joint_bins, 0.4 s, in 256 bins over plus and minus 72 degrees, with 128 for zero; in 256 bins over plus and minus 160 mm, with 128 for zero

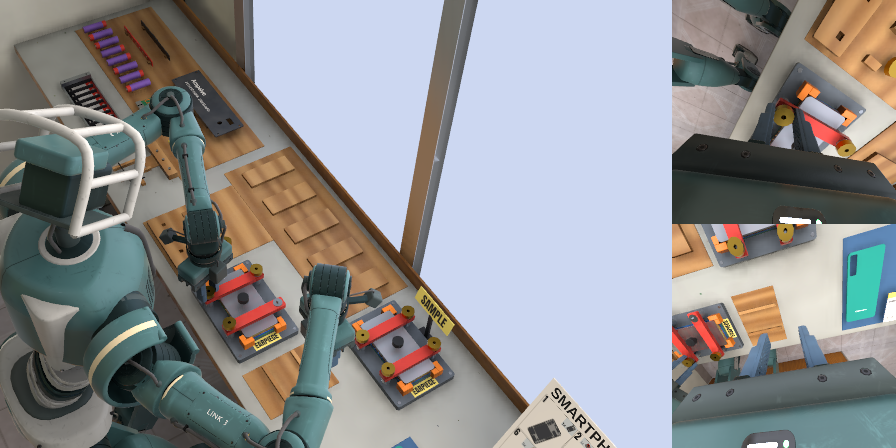R joints 122 73 -103 122 -73 100 -130, 353 -311 173, 0 -1 -100, -1 -100 1, 40. L joints 92 14 -95 124 90 -86 -142, 271 0 48, 0 1 -100, 95 32 0, 25. Torso joints 369. Base. Camera -154 -991 1545, 39 51 -77, 84 -55 5

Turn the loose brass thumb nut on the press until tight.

128 128 128 128 128 128 128 94 128 128 129 129 127 127 104 84 128 128 128 128
